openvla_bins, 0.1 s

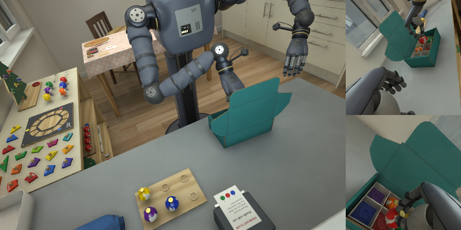R 263 -45 793, 19 77 61, 30 55 -78, 7, tips 15 34 124, 24 54 125, 7 59 125, -10 43 56, -22 42 51. L 513 -198 867, 9 84 54, 50 -50 70, 50, tips 15 -14 124, 22 -80 125, 4 -79 125, -13 -80 121, -28 -82 109. Base. Camera 1410, -17 -74 -65

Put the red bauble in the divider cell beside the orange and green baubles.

130 135 134 128 128 128 0 128 128 128 128 128 128 128 128 128 128 128 128 128 128 128 128 128 128 128 128 128 134 128 128 128 128 128 128 128 128 128 128 128 128 128 128 128 128 128 128
